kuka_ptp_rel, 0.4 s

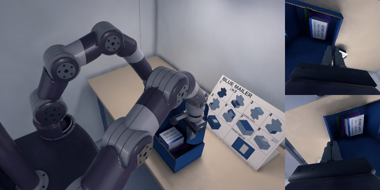R joints -18 58 -5 85 -1 38 24, 539 -33 225, 6 0 -100, 7 100 1, 6. L joints -1 32 32 87 0 14 3, 528 183 220, 27 0 -96, -4 100 -2, 12. Torso joints 906. Base. Camera 77 -409 951, 38 65 -66, 85 -53 -3

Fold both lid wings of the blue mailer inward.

R: PTP_REL {A1 -0.76, A2 -2.83, A3 1.94, A4 5.12, A5 -2.94, A6 -7.54, A7 3.33}
R: GRIP(4.5)
L: PTP_REL {A1 0.04, A2 -2.68, A3 3.55, A4 3.89, A5 1.18, A6 -9.59, A7 -1.07}
L: GRIP(12.0)
